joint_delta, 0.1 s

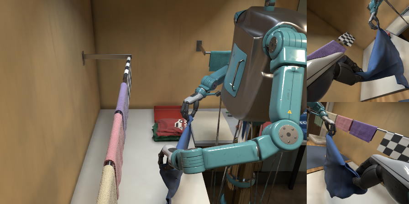R joints -16 33 -37 117 8 -26 31, 286 -75 288, 14 42 -90, 88 36 30, 0, tips 15 40 123, 20 55 125, 5 54 123. L joints 6 41 -2 76 99 -68 -94, 418 347 323, 27 -25 -93, -33 88 -34, 0, tips 13 -42 124, 26 -47 125, 4 -53 126. Torso joints 623. Base. Camera 453 1142 986, 1 -89 -45, -100 -1 0

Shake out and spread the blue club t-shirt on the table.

R510511496467513534499501t501511496i500490496m500498499 L534475476459483507485500t504479491i494511495m501509495 B500500500
